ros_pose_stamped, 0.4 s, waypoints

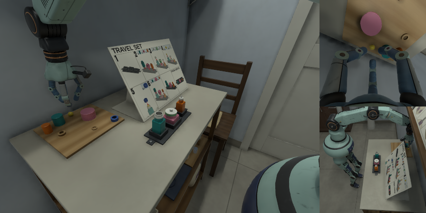R 693 148 888, 11 2 -99, -18 98 0, 31, tips 0 -24 147, 20 12 147, -21 12 147. Base. Camera 115 239 1144, 62 -60 -50, -70 -72 1
pose: {position: {x: 0.6934, y: 0.1476, z: 0.8881}, orientation: {x: -0.091, y: 0.994, z: 0.006, w: 0.055}}
gripper: {position: 0.0312}
thumb: {thumb_x: 0.0000, thumb_y: -0.0237, thumb_z: 0.1467}
index: {index_x: 0.0203, index_y: 0.0117, index_z: 0.1467}
middle: {middle_x: -0.0206, middle_y: 0.0118, middle_z: 0.1468}
base: {forward: 0.0000, left: 0.0000, turn_left: 0.000}

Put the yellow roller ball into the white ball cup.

pose: {position: {x: 0.7103, y: 0.1536, z: 0.8561}, orientation: {x: -0.105, y: 0.993, z: 0.006, w: 0.061}}
gripper: {position: 0.0317}
thumb: {thumb_x: 0.0000, thumb_y: -0.0238, thumb_z: 0.1467}
index: {index_x: 0.0206, index_y: 0.0119, index_z: 0.1470}
middle: {middle_x: -0.0208, middle_y: 0.0121, middle_z: 0.1469}
base: {forward: 0.0000, left: -0.0004, turn_left: 0.000}
